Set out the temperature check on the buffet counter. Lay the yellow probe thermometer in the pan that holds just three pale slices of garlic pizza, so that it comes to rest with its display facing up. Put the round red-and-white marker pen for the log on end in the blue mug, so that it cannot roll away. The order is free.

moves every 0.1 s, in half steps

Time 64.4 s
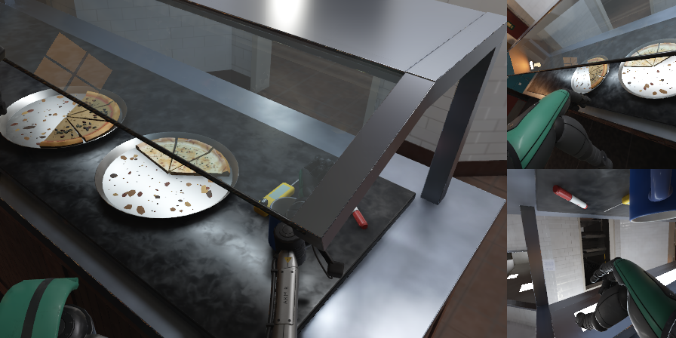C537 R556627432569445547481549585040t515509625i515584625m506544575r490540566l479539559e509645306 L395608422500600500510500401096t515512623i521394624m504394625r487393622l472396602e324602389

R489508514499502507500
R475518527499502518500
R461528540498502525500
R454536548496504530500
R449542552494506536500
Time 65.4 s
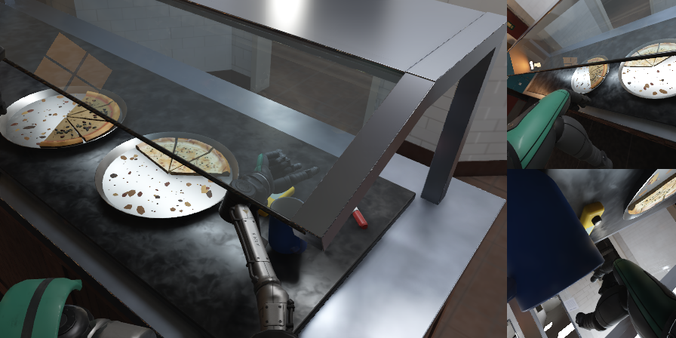C537 R535649454589496545461544581040t515509625i515584625m506544575r490540566l479539559e516640330 L395608422500600500510500401096t515512623i521394624m504394625r487393622l472396602e324602389

R471540542485504535500
R475534538485504535500
R480526533485504535500
R484518527485502535500
R488516521485502535500
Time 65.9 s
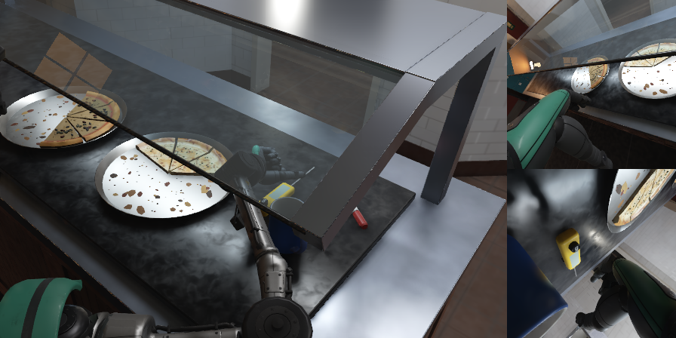C537 R529658463586531541449541576040t515509625i515584625m506544575r490540566l479539559e518642344 L395608422500600500510500401096t515512623i521394624m504394625r487393622l472396602e324602389

R490516518485502535500
R491514515487502534500
R494512511487500534500
R496510511485500535500
R497510508485500535500
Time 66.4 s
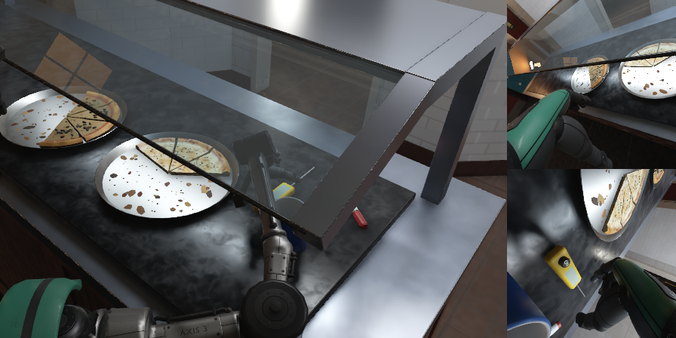C537 R527663467571562534437533571040t515509625i515584625m506544575r490540566l479539559e517643354 L395608422500600500510500401096t515512623i521394624m504394625r487393622l472396602e324602389

R496510506485500535500
R499508503485500535500
R501506502486500537500
R500504500488500536500
R499504498487500534500
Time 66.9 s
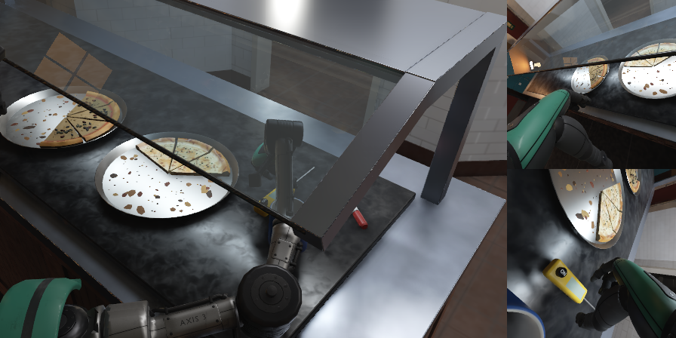C537 R526666467546586524428520567040t515509625i515584625m506544575r490540566l479539559e515644362 L395608422500600500510500401096t515512623i521394624m504394625r487393622l472396602e324602389

R501504497487500534500e492496530
R500504496489498534500
R502502495490498531500
R501504493490500526500
R500502496492500521500
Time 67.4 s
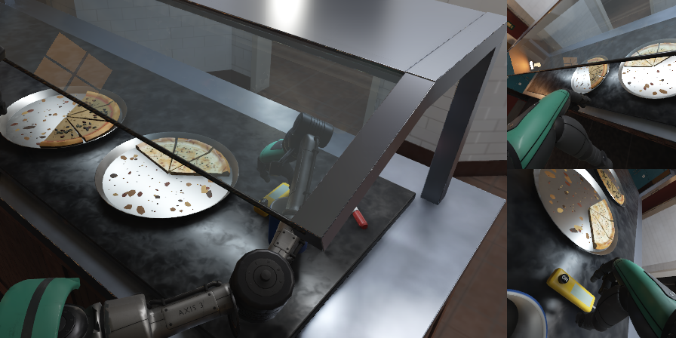C537 R525667465519597515424505564040t515509625i515584625m506544575r490540566l479539559e512644369 L395608422500600500510500401096t515512623i521394624m504394625r487393622l472396602e324602389

R500502496495498518500
R500500496496498515500
hold
hold
hold
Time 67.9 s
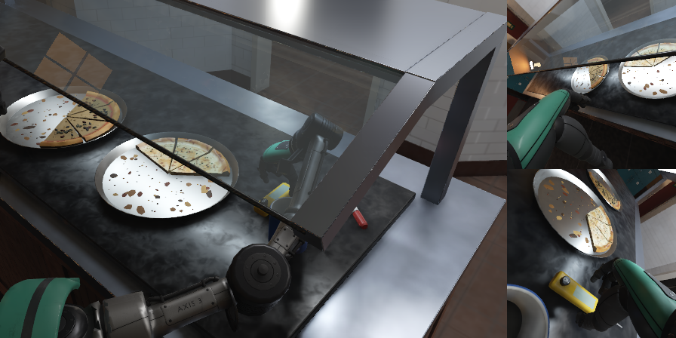C537 R525668465511599513423500563040t515509625i515584625m506544575r490540566l479539559e511644372 L395608422500600500510500401096t515512623i521394624m504394625r487393622l472396602e324602389

R497518503497500503500
R494536507492500506500
R496544506492500506500
R499540503493502508500
R498530501494502507500
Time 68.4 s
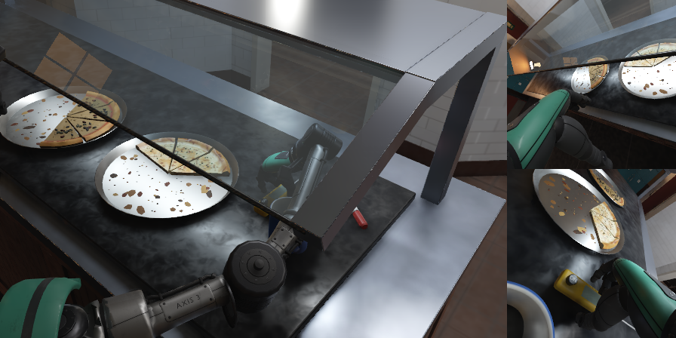C537 R524677466505600506423500564040t515509625i515584625m506544575r490540566l479539559e509646375 L395608422500600500510500401096t515512623i521394624m504394625r487393622l472396602e324602389

R498520501495500504500t500501500i500497500
R500510500t500504500
Ri500497500
R502508499t499500500i500498500
Rt500504500i501493500m500500498l500500499
